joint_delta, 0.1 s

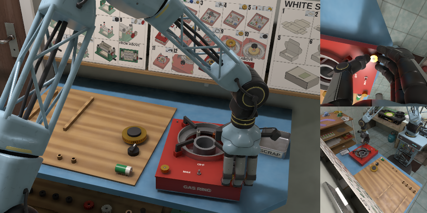R joints 3 38 -38 108 32 45 103, 595 -328 87, 0 0 -100, -95 -33 0, 19, tips 0 -21 175, 30 16 176, 0 22 177, -30 16 176. Torso joints 473. Camera -262 -446 857, 78 31 -55, 37 -93 0

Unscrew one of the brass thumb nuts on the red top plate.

R545480563500443487286485t500509497i500498499m500495499r500498500
